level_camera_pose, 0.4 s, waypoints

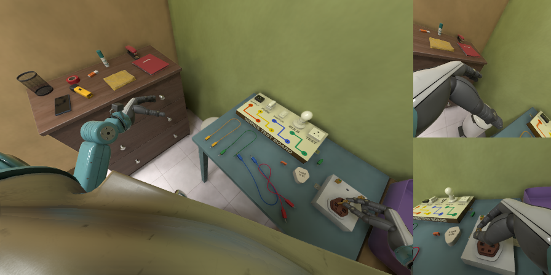R 488 517 63, -49 62 62, 79 0 62, 0, tips 15 37 124, 16 59 125, 7 45 65. L -198 398 405, 81 39 44, 51 -9 -86, 96, tips 15 12 123, 21 -106 124, 4 -106 125. Base. Camera 617, 0 84 54, 100 0 0
R622629266451562562579500562000t500500500i500500500m500500500 L451600351581539544551491414096t500500500i500500500m500500500 B500500500

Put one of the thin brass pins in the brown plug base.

R622632265450561562578502562000t500508498i501493498
